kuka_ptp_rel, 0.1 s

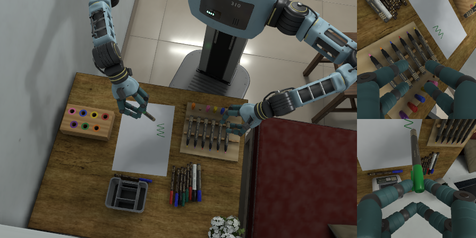R joints 98 39 -86 78 111 -66 -79, 610 -98 234, 27 56 -78, -49 78 38, 10, tips 19 -11 128, 19 15 131, -19 4 127, -19 -4 127. L joints 106 76 -108 119 -71 50 -70, 469 188 140, 29 -57 -77, -34 -81 47, 22, tips 18 19 131, 19 -19 131, -19 -19 131, -19 19 131. Torso joints 577. Base. Camera 957 171 1235, -36 -13 -93, -44 90 4

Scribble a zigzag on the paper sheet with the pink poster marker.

R: PTP_REL {A1 1.12, A2 0.80, A3 -1.02, A4 0.10, A5 -3.48, A6 -0.31, A7 2.18}
R: GRIP(0.0)
L: PTP_REL {A1 0.11, A2 -0.58, A3 -0.32, A4 -0.61, A5 -0.76, A6 1.30, A7 3.47}
L: GRIP(22.7)
